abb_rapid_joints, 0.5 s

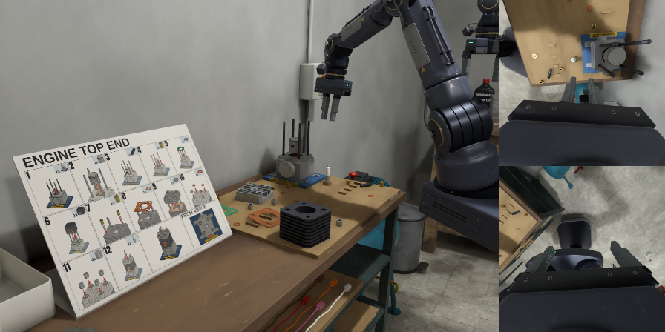R joints -14 5 20 99 -18 88 36, 341 -125 1209, 0 0 -100, 0 -100 0, 110. L joints -14 26 -24 85 -18 69 116, 491 318 1085, -2 12 -99, 89 46 4, 22. Torso joints 577. Base. Camera -724 959 1298, 92 -28 -27, -29 -96 0
T_ROB_R: MoveAbsJ [-14.0,5.0,19.7,99.4,-18.2,87.6,36.5], vmax, fine, tool0;
T_ROB_R: g_MoveTo 110.0;
T_ROB_L: MoveAbsJ [-14.2,26.4,-24.4,85.4,-17.5,68.6,116.3], vmax, fine, tool0;
T_ROB_L: g_MoveTo 22.2;
Set_torso [576.9];
Set_base [0.0,0.0,0.0];

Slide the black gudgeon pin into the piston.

T_ROB_L: MoveAbsJ [-23.7,32.6,-24.8,103.7,-26.4,53.4,127.3], vmax, fine, tool0;
T_ROB_L: g_MoveTo 20.0;
